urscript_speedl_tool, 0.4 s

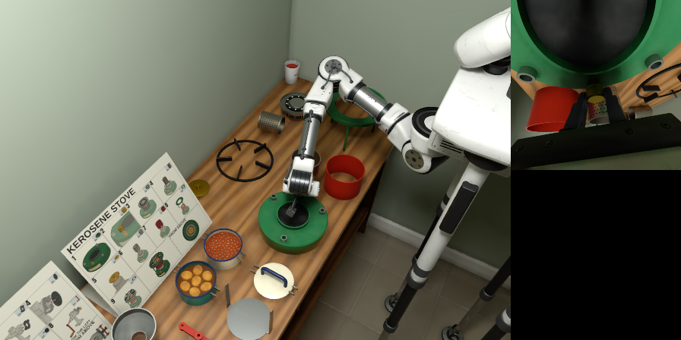R 149 1154 959, 11 83 55, -98 1 19, 29. Base. Camera 2042, 0 74 67, 100 1 0

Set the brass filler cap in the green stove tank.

speedl(in_tool([0.010, 0.000, 0.016, 0.00, 0.00, 0.00]), a=5)
rq_move(254)
set_base([0.000, 0.000, 0.000])
